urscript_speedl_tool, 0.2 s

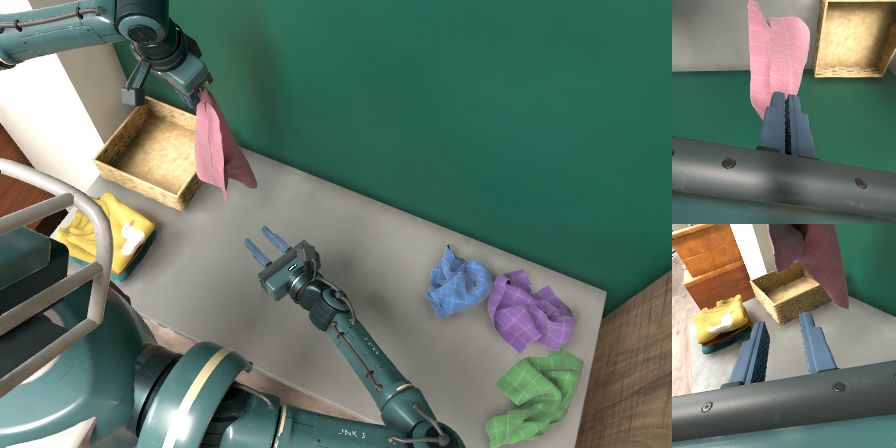R -105 952 486, -66 15 74, 74 0 67, 30. L -206 697 613, 8 98 19, -79 -6 61, 2. Base. Camera 1911, 4 88 48, 100 -5 0

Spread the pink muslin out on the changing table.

speedl(in_tool([0.068, -0.017, 0.045, -0.27, 0.05, 0.02]), a=5) # right
rq_move(186) # right
speedl(in_tool([0.000, 0.000, 0.000, 0.00, 0.00, 0.00]), a=5) # left
rq_move(255) # left
set_base([0.000, 0.000, 0.00])
